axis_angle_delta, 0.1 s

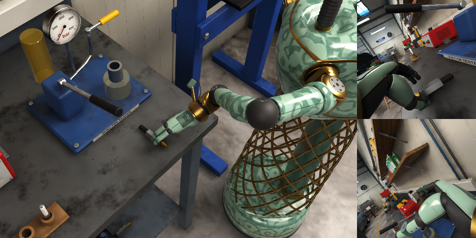R 434 -144 366, 29 95 -8, 96 -28 9, 81, tips 13 -10 103, 18 89 104, 3 90 105. L 491 192 31, 50 -1 -87, -63 -69 -36, 42, tips 13 -12 104, 20 -67 105, 5 -67 105. Camera 490 827 1011, -4 -58 -82, -100 4 2

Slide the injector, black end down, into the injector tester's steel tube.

right position: -0.1 0.0 0.0; rotation: -0.89 -0.45 -0.07 0.1
left position: 0.1 0.0 -0.2; rotation: -0.46 -0.67 -0.58 0.1; gripper: 4.2; thumb: 0.0 0.0 0.0; index: 0.0 0.0 0.0; middle: 0.0 0.0 0.0
